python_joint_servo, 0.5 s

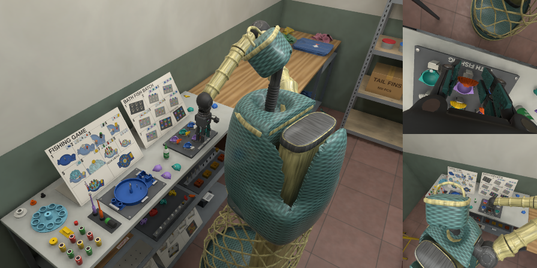R joints 121 29 50 136 -87 -55 82, 474 -53 63, 0 0 -100, -25 97 1, 47. Torso joints 622. Camera -512 903 1137, 57 -55 -61, -67 -74 3
arm.servo_j([2.103, 0.508, 0.874, 2.378, -1.514, -0.958, 1.430])
arm.gripper.move(0.047)
torso.move(0.622)

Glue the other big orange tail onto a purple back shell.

arm.servo_j([2.082, 0.494, 0.852, 2.373, -1.554, -0.938, 1.444])
arm.gripper.move(0.041)
